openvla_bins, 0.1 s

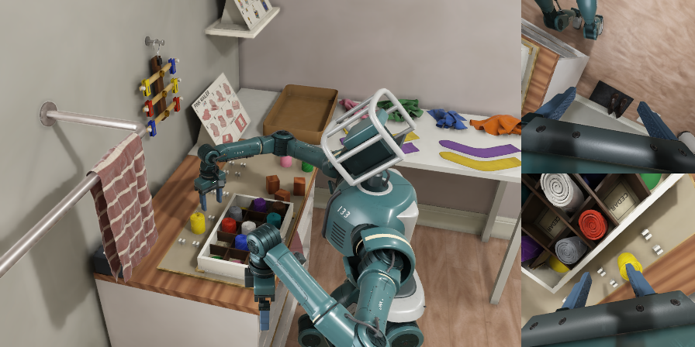R -180 109 1821, 0 84 54, -71 38 -59, 62. L 8 321 1201, 1 84 55, 2 55 -84, 110. Base. Camera 1210, 0 -84 -54

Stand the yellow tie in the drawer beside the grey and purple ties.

116 134 129 128 128 128 143 128 128 128 128 128 128 255 128 128 128
